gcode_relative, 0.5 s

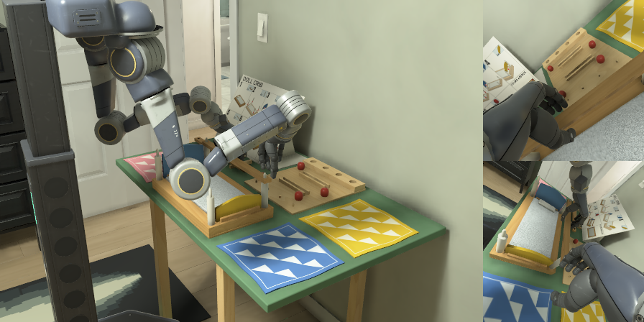R 423 -229 211, 0 0 -100, 17 99 0, 46, tips 15 16 124, 21 77 126, 4 77 125, -13 77 121, -28 80 109. L 452 48 135, -4 1 -100, -100 -4 4, 40, tips 15 -19 124, 21 -74 126, 4 -74 126, -12 -75 122, -28 -77 109. Base. Camera -229 -1321 783, 42 82 -40, 89 -46 0

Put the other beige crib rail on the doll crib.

T1 G91 G1 X0.0 Y0.0 Z0.0 A0.0 B0.0 C0.0 S46.2
T2 G91 G1 X18.0 Y32.9 Z37.9 A-0.2 B-1.4 C0.0 S40.3
